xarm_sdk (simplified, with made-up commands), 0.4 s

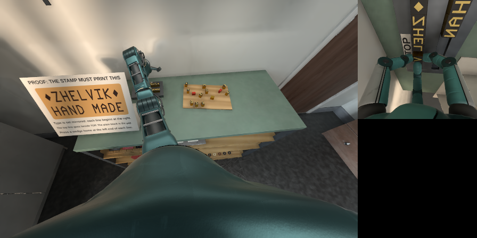R 708 156 53, 8 20 -98, -87 49 3, 13, tips 0 -18 152, 17 10 152, -5 3 146. Base. Camera 97 -7 599, 50 -5 -86, -11 -99 0
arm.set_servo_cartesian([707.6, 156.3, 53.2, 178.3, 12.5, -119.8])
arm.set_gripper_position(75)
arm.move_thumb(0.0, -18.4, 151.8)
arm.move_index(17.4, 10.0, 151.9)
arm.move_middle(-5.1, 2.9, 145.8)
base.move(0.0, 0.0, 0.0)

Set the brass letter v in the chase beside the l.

arm.set_servo_cartesian([707.3, 151.5, 43.8, 178.4, 12.5, -119.8])
arm.set_gripper_position(0)
arm.move_thumb(0.0, -8.8, 147.8)
arm.move_index(4.2, 2.5, 145.5)
arm.move_middle(-5.2, 3.4, 145.7)
